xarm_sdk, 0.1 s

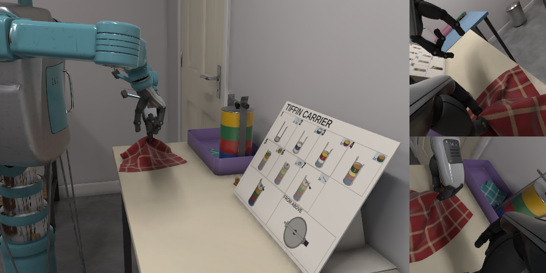R 400 -26 932, -22 -13 -97, 83 49 -26, 30, tips 15 15 124, 15 78 125, 6 43 74. L 405 142 856, 0 1 -100, -26 97 1, 0, tips 16 -41 123, 19 -54 124, 7 -45 63. Base. Camera 436 -1185 1232, 12 96 -27, 99 -12 2
right.set_servo_cartesian([399.9, -26.1, 932.3, -164.9, 0.0, 120.3])
right.set_gripper_position(269)
right.move_thumb(14.8, 15.1, 124.0)
right.move_index(15.5, 77.7, 125.3)
right.move_middle(6.0, 43.4, 74.2)
left.set_servo_cartesian([405.2, 141.9, 856.1, 179.5, 0.1, -164.8])
left.set_gripper_position(0)
left.move_thumb(16.2, -40.8, 122.7)
left.move_index(18.5, -54.1, 123.9)
left.move_middle(6.8, -44.5, 63.1)
base.move(0.0, 0.0, 0.0)

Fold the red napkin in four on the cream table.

right.set_gripper_position(272)
right.move_thumb(15.0, 14.9, 124.0)
right.move_index(15.5, 77.6, 125.3)
right.move_middle(5.9, 43.6, 73.8)
left.set_servo_cartesian([405.0, 142.2, 856.2, 179.5, 0.1, -164.8])
left.move_thumb(17.5, -55.3, 116.8)
left.move_index(19.5, -40.2, 117.8)
left.move_middle(6.7, -43.8, 63.7)
